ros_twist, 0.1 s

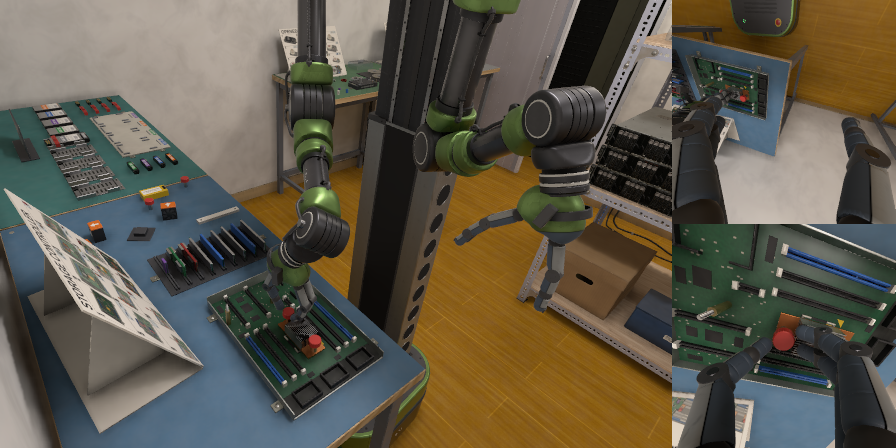R 409 101 63, -1 1 -100, -28 96 1, 26, tips 0 -22 146, 12 21 147, -12 21 146. L 257 431 305, 18 -26 -95, 4 97 -25, 126, tips 0 75 145, 12 -74 147, -12 -74 147. Base. Camera 805 569 702, -61 -55 -57, -70 71 7

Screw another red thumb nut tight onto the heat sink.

right_twist: {linear: {x: 0.003, y: 0.000, z: -0.007}, angular: {x: -0.02, y: 0.03, z: 2.09}}
right_gripper: {position: 0.026}
right_thumb: {thumb_x: 0.000, thumb_y: 0.000, thumb_z: 0.000}
right_index: {index_x: 0.000, index_y: 0.000, index_z: 0.000}
right_middle: {middle_x: 0.000, middle_y: 0.000, middle_z: 0.000}
left_twist: {linear: {x: 0.000, y: 0.000, z: 0.000}, angular: {x: 0.00, y: 0.00, z: 0.00}}
left_gripper: {position: 0.126}
left_thumb: {thumb_x: 0.000, thumb_y: 0.000, thumb_z: 0.000}
left_index: {index_x: 0.000, index_y: 0.000, index_z: 0.000}
left_middle: {middle_x: 0.000, middle_y: 0.000, middle_z: 0.000}
cmd_vel: {linear: {x: 0.000, y: 0.000}, angular: {z: 0.00}}
